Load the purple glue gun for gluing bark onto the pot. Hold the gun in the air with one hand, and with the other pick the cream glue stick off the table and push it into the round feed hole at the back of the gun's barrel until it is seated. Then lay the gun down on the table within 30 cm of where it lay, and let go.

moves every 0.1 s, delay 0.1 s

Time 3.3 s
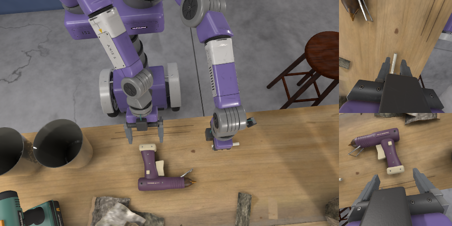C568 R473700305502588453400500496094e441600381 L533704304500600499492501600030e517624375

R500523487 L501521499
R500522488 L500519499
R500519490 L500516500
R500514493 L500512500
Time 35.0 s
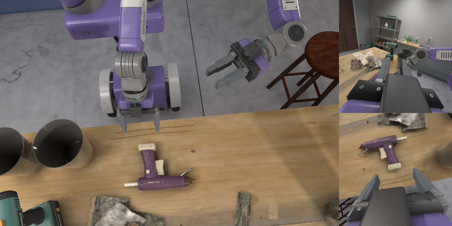C568 R470683310502588452400500496094e466608409 L521629324414501450450500586032e554607424

hold
hold
hold
hold
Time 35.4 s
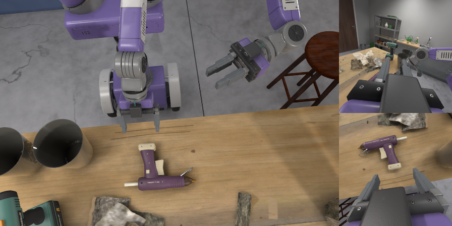C568 R471683310502588452400500496094e466608409 L521629324414501450450500586032e554607424

done
